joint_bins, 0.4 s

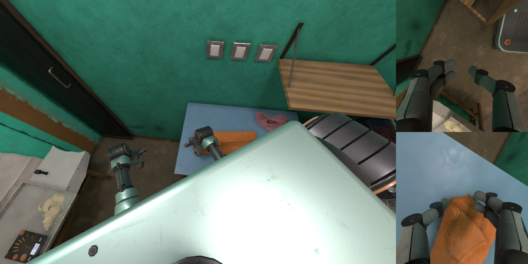R joints -10 -8 93 3 -73 2, 395 -153 62, 17 17 -97, 98 -10 16, 43, tips 0 -31 145, 12 29 147, -12 29 147. L joints 6 -8 79 -2 -76 0, 476 163 70, 14 -9 -99, -99 1 -14, 21, tips 0 20 145, 12 -19 147, -12 -19 147. Torso joints 926. Base. Head -28 62. Camera 109 -30 868, 41 -22 -88, -47 -88 0

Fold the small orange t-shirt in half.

129 128 127 122 129 166 107 128 127 128 128 128 128 128 128 128 128 128 128 128 128 128 43 128 128 128 128 128 128 128 128 128 128 128 128 128 128 128
